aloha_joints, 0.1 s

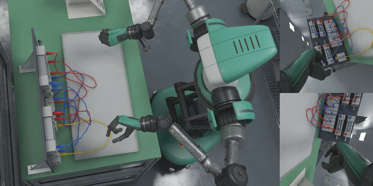R joints 143 69 -116 132 42 -74 15, 555 -285 155, 49 -69 -53, 82 57 3, 8, tips 15 31 124, 16 64 125, 7 44 74, -10 40 66, -22 39 59. L joints 150 61 -112 117 64 -54 -8, 606 219 241, 71 47 -52, -56 83 -2, 9, tips 15 -30 124, 15 -64 126, 7 -44 74, -10 -40 66, -22 -39 60. Torso joints 159. Base. Camera 741 532 1592, -19 -33 -93, -97 19 13
[2.616, 1.060, -1.962, 2.038, 1.112, -0.945, -0.136, 0.09, 0.015, -0.030, 0.124, 0.015, -0.064, 0.126, 0.007, -0.044, 0.074, -0.010, -0.040, 0.066, -0.022, -0.039, 0.060, 2.499, 1.207, -2.020, 2.295, 0.740, -1.292, 0.257, 0.08, 0.015, 0.031, 0.124, 0.016, 0.064, 0.125, 0.007, 0.044, 0.074, -0.010, 0.040, 0.066, -0.022, 0.039, 0.059, 0.159, 0.000, 0.000, 0.000]

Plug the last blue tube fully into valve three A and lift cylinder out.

[2.587, 1.012, -1.982, 2.136, 0.943, -1.130, 0.141, 0.09, 0.015, -0.030, 0.124, 0.015, -0.063, 0.125, 0.007, -0.044, 0.074, -0.010, -0.040, 0.066, -0.021, -0.039, 0.060, 2.499, 1.206, -2.020, 2.295, 0.740, -1.292, 0.257, 0.08, 0.015, 0.030, 0.124, 0.016, 0.064, 0.125, 0.006, 0.043, 0.074, -0.010, 0.040, 0.065, -0.021, 0.039, 0.059, 0.159, 0.000, 0.000, 0.000]
